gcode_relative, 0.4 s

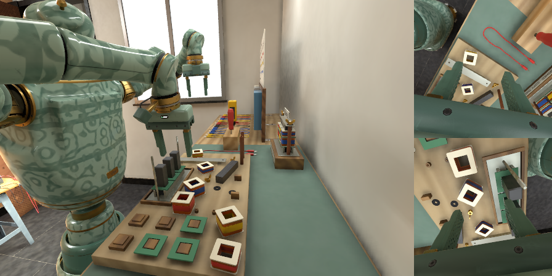R 460 -103 168, 0 17 -98, -100 -1 0, 63. L 419 291 286, 1 0 -100, 93 37 1, 60. Base. Camera 665 -562 348, -24 93 -29, 97 23 -7

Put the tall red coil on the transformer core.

T1 G91 G1 X20.8 Y-41.2 Z-60.8 A-0.7 B-0.3 C0.1 S63.4
